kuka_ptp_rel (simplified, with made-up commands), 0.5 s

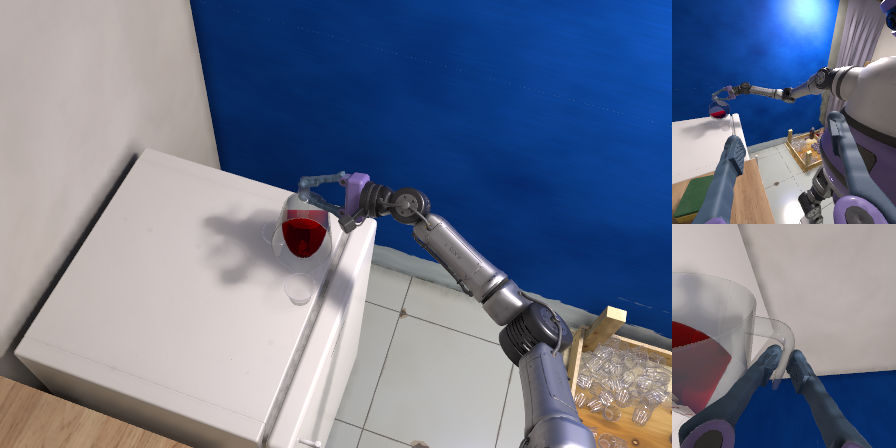R joints 8 59 16 67 -73 35 -115, 571 -709 184, 98 1 -20, 18 -52 84, 9. L joints 56 29 -36 94 -45 79 -38, 430 51 351, -44 -90 -7, -87 40 29, 100. Torso joints 265. Camera 299 10 1271, 15 -51 -84, -94 -33 3

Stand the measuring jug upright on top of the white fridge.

R: PTP_REL {A1 -4.08, A2 -1.50, A3 2.72, A4 4.72, A5 -1.70, A6 -3.61, A7 -3.28}
R: GRIP(0.0)
